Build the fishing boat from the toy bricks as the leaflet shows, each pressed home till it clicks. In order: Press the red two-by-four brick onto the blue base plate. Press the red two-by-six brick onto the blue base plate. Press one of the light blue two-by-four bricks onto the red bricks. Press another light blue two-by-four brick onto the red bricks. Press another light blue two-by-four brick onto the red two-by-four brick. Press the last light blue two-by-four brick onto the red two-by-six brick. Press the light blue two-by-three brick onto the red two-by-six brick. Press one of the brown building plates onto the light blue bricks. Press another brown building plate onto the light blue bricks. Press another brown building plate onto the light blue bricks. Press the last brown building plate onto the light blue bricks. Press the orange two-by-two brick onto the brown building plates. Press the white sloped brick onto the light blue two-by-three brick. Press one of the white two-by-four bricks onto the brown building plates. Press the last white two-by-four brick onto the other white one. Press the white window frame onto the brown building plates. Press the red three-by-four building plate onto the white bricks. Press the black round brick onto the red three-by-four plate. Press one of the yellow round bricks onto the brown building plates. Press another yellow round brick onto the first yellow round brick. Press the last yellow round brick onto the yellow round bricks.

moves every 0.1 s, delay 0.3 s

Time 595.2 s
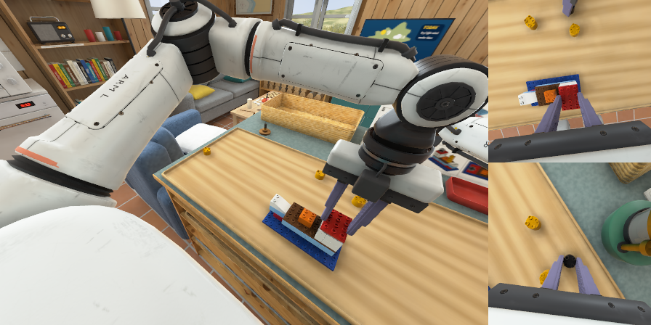C541 R599603341496598519598500521030e594532254 L552581297500600500579500438040e483506326

L500520500
L500520500499500501500
R501502501 L499517500
L499510500
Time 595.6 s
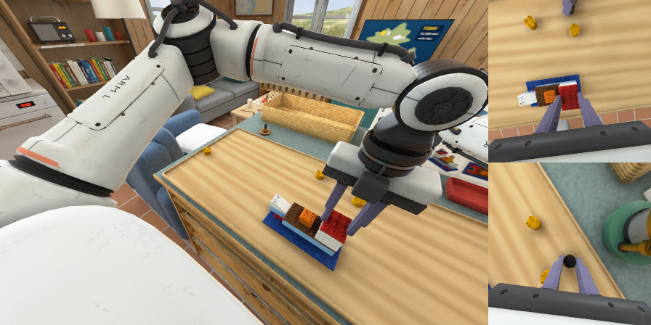C541 R599603342496598519598500521030e595533255 L553582297501600501579500438040e484506326

L499502500e500498499
L499501499
hold
hold
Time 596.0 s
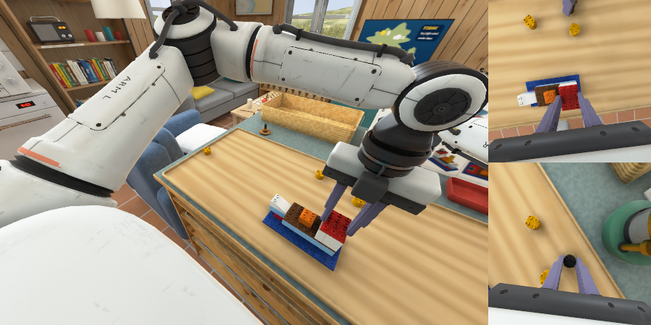C541 R599603342496598519598500521030e594533254 L552582297500600500579500438040e483507326

L500500500
L500500500500500501510
L500500500500500501508
hold
L500500500
L500499500
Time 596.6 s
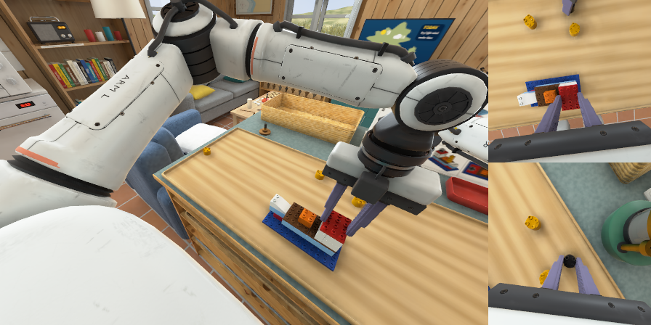C541 R599603341496598519598500521030e594533254 L552582297500600500578500438040e483506326

L500493501500501500500
L499487505500503500497
L498489517500508500500
L497495530500513500500
